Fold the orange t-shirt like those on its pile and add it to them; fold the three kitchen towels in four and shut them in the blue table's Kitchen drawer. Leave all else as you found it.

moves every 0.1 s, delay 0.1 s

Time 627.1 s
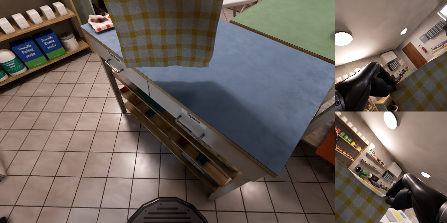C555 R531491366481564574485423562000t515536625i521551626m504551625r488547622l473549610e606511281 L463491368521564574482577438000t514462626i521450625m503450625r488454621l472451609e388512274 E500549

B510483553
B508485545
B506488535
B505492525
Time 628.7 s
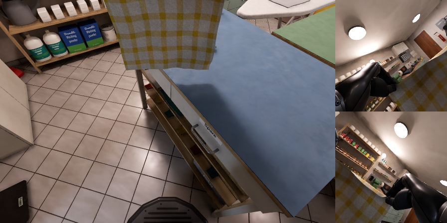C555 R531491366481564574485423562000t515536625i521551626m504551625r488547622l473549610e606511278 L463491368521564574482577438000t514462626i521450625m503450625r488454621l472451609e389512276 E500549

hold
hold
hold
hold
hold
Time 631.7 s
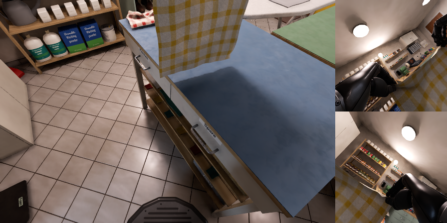C555 R559496391458566562463425555000t515536625i521551626m504551625r488547622l473549610e606526287 L499496362500566575500575434000t514461626i521450625m503450625r488454621l472451609e423497287 E500549

R515500513500495500500 L519501495500496500500
R513501511500495500500 L518501496500496500500
R508500507 L512501497
hold
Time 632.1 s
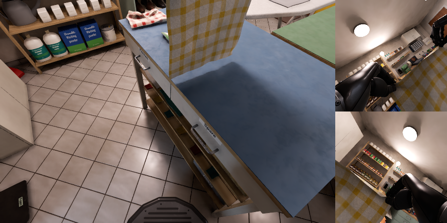C555 R564497395454566559460425553000t515536625i521551626m504551625r488547622l473549610e600526292 L506497361496567574503574433000t514461626i521450625m503450625r488454621l472451609e431496288 E500549

R499498499500500499500
R498498498
L498498498
Le502497498
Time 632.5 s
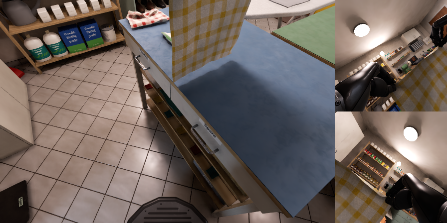C555 R564497395455567559459426553000t515536625i521551626m504551625r488547622l473549610e600526292 L506497361496567574503574433000t514461626i521450625m503450625r488454621l472451609e431496288 E500549

hold
hold
hold
hold
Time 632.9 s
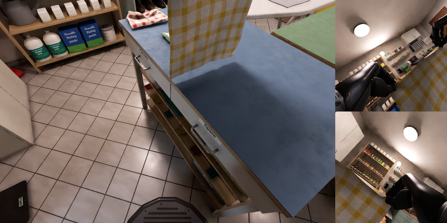C555 R564497395455567559459426553000t515536625i521551626m504551625r488547622l473549610e600526292 L506497361496567574503574433000t514461626i521450625m503450625r488454621l472451609e431495287 E500549

hold
R497498498 L497498498
R497497498
R497497498500500500500 L497498498
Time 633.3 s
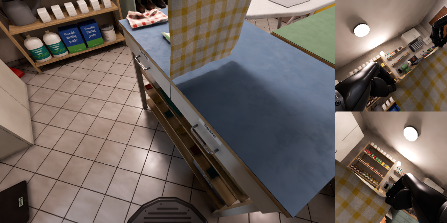C555 R563497395455567559459426553000t515536625i521551626m504551625r488547622l473549610e600526292 L505497360496567574503574433000t514461626i521450625m503450625r488454621l472451609e431495287 E500549

hold
hold
hold
hold
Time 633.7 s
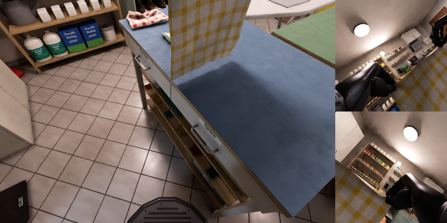C555 R563497395454567559459426553000t515536625i521551626m504551625r488547622l473549610e599526292 L505497360496567574503574433000t514461626i521450625m503450625r488454621l472451609e431495287 E500549

hold
hold
hold
hold
R498503497 L497503497
